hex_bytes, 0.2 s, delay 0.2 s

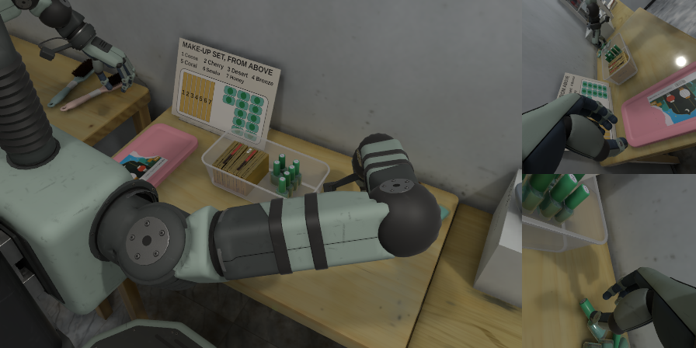R 220 744 692, 22 98 0, 0 0 100, 13, tips 13 22 105, 12 58 106, 5 37 62, -8 34 55. L -343 620 906, 1 100 1, -99 1 12, 23, tips 12 -22 104, 18 -57 105, 4 -57 106, -11 -57 102. Base. Camera 795, -1 71 70, 100 1 0

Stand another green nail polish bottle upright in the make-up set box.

81182A8B28197FF834D7F800800800800800800800800800800800800800800800800800800B67800800800800800800800800800800800800800800800
